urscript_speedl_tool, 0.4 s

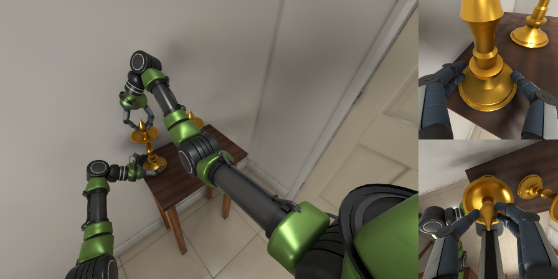R -267 429 555, 0 100 0, 90 0 44, 25, tips 0 -22 147, 12 20 148, -12 19 148. L -269 649 548, 41 46 79, 85 11 -51, 80, tips 0 49 145, 12 -46 147, -12 -49 146. Base. Camera 1478, 0 67 74, 100 0 0

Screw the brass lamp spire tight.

speedl(in_tool([0.002, -0.002, 0.002, 0.00, 0.00, 1.79]), a=5) # right
rq_move(238) # right
set_thumb([0.000, 0.026, -0.012]) # right
set_index([0.000, -0.024, -0.007]) # right
set_middle([0.000, -0.027, -0.008]) # right
speedl(in_tool([0.000, 0.000, 0.000, 0.00, 0.00, 0.00]), a=5) # left
rq_move(97) # left
set_thumb([0.000, 0.000, 0.000]) # left
set_index([0.000, 0.000, 0.000]) # left
set_middle([0.000, 0.000, 0.000]) # left
set_base([0.000, 0.000, 0.000])
